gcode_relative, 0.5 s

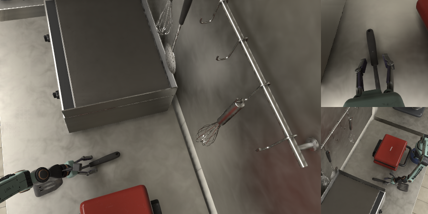R 408 128 21, 61 -45 -66, -59 -81 0, 43. Camera 302 -80 1027, 41 9 -91, 47 -87 13

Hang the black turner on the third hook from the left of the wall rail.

G91 G1 X0.2 Y-0.4 Z-1.6 A0.0 B0.0 C0.0 S2.5
